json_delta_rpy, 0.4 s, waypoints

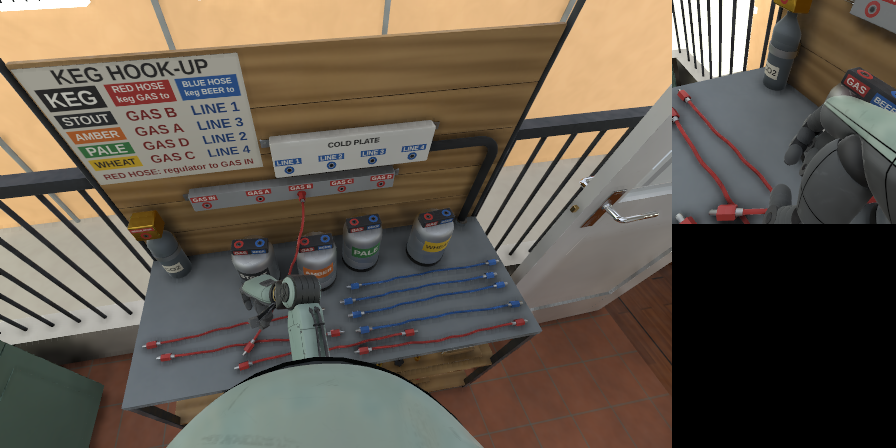R 479 183 123, -18 27 -95, 84 54 -1, 14, tips 22 33 129, 23 80 130, 8 53 90, -14 48 80. Base. Camera 106 -7 953, 63 -5 -78, -9 -100 0

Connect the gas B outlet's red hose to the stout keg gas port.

{"arm": {"position": {"x": -42.7, "y": 31.1, "z": -113.8}, "rotation": {"roll": -0.4, "pitch": -6.5, "yaw": 18.8}, "thumb": {"thumb_x": 0.1, "thumb_y": -0.9, "thumb_z": -0.3}, "index": {"index_x": 0.0, "index_y": -0.1, "index_z": 0.0}, "middle": {"middle_x": 0.0, "middle_y": 0.1, "middle_z": -0.7}, "ring": {"ring_x": 0.0, "ring_y": 0.0, "ring_z": 0.1}}, "base": {"forward": -0.1, "left": 0.0, "turn_left": 0.0}}
